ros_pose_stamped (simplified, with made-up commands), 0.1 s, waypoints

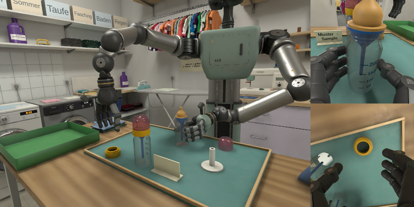R 625 -467 133, -1 3 -100, -56 -83 -2, 74, tips 0 -47 144, 23 45 146, 0 45 146, -23 45 146. L 486 -211 69, 72 -67 -17, -68 -73 0, 51, tips 0 35 144, 23 -33 146, 0 -34 146, -23 -34 146. Base. Camera 1219 -114 337, -94 -27 -19, -27 96 -5
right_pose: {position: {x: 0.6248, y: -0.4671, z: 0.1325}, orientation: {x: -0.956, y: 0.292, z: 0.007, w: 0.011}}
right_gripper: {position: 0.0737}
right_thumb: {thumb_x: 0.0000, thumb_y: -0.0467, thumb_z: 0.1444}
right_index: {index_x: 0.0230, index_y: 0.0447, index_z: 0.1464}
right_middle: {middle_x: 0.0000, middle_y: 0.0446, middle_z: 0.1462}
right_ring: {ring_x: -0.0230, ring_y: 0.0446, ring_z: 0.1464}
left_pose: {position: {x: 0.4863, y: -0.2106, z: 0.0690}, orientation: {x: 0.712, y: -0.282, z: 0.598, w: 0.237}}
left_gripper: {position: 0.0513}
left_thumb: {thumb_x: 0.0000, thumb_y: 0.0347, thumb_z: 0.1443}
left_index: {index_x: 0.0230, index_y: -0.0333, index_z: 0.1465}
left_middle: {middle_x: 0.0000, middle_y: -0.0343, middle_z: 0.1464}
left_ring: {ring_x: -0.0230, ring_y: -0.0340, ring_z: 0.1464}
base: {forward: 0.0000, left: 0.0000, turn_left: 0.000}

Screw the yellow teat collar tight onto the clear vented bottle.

right_pose: {position: {x: 0.6271, y: -0.4721, z: 0.0852}, orientation: {x: -0.962, y: 0.274, z: -0.004, w: 0.006}}
right_gripper: {position: 0.0741}
right_thumb: {thumb_x: 0.0000, thumb_y: -0.0471, thumb_z: 0.1444}
right_middle: {middle_x: 0.0000, middle_y: 0.0453, middle_z: 0.1463}
right_ring: {ring_x: -0.0230, ring_y: 0.0449, ring_z: 0.1464}
left_pose: {position: {x: 0.4856, y: -0.2103, z: 0.0684}, orientation: {x: 0.712, y: -0.285, z: 0.597, w: 0.235}}
left_gripper: {position: 0.0371}
left_thumb: {thumb_x: 0.0000, thumb_y: 0.0039, thumb_z: 0.1344}
left_index: {index_x: 0.0230, index_y: -0.0172, index_z: 0.1435}
left_middle: {middle_x: 0.0000, middle_y: -0.0157, middle_z: 0.1423}
left_ring: {ring_x: -0.0230, ring_y: -0.0168, ring_z: 0.1433}
base: {forward: -0.0004, left: 0.0008, turn_left: 0.000}
